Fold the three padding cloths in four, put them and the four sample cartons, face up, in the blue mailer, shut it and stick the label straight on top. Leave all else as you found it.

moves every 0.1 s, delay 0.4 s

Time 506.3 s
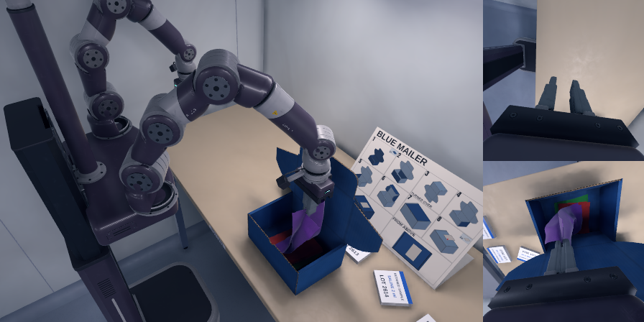C540 R539678410500600500446500584002e484579412 L445675532500600500584500554028e405569506

R491475510501500498500
R490475510501500498500
R490475510500500498500
R489476510500500497500
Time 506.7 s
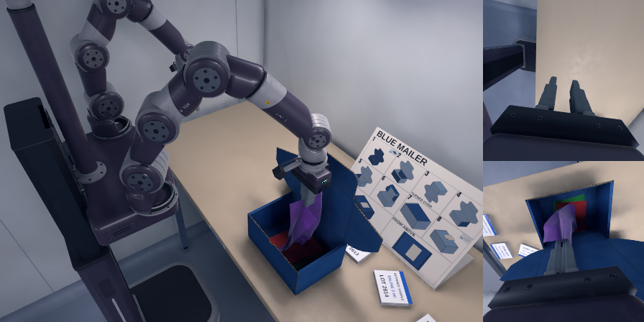C540 R537671413503600500446502584002e478575413 L445675532499600500584500554028e405569506

R489476510501500496500
R489475509501500496500
R488475509501500497500
R487477509502500497500
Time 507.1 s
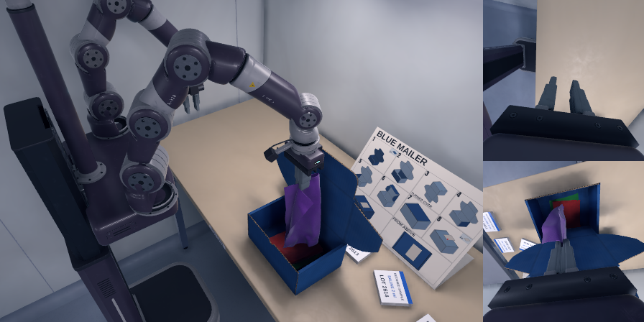C540 R533660417507600500446503584002e469569415 L445675532499600500584500554028e405569506

R487478510502500496500
R485482514501500496500
R483486517501500497500
R483490519502500499500
